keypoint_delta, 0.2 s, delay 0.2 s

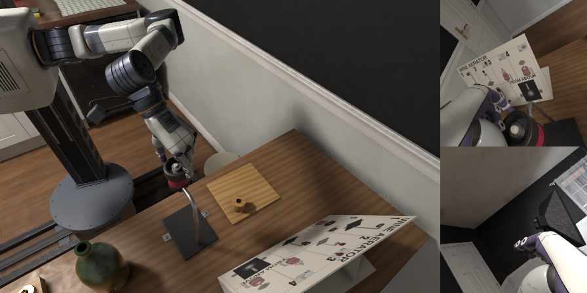R -499 169 364, 100 -5 -6, -8 -43 -90, 96, tips 15 -12 123, 21 106 124, 4 106 125, -13 107 122, -28 104 102. L -95 468 359, 0 100 -1, -80 0 60, 44, tips 15 -6 125, 15 -87 125, 6 -43 74, -9 -40 66, -21 -39 59. Camera 780, 1 74 67, 100 -2 0

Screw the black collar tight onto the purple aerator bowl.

R500500500500500499499500499 L499500499486500448518500552t500500500i500500500m500500500r500500500l500500499
